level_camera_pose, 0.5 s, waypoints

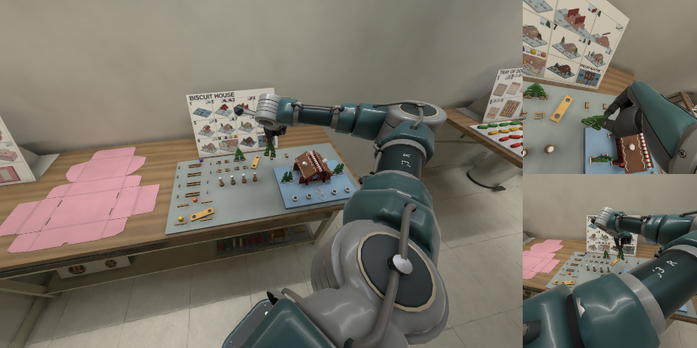R 38 440 562, 0 100 3, 30 -3 95, 0, tips 15 36 125, 16 54 126, 6 45 65, -10 41 58, -22 40 53. Base. Head -43 49. Camera 632, 0 75 66, 100 0 0
R509610390500600503530497595000t500500500i500500500m500500500r500500500l500500500 B500500500 E500500

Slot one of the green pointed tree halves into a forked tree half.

R552602386503600501578497562000t501507498i501493497r501500501l501500500
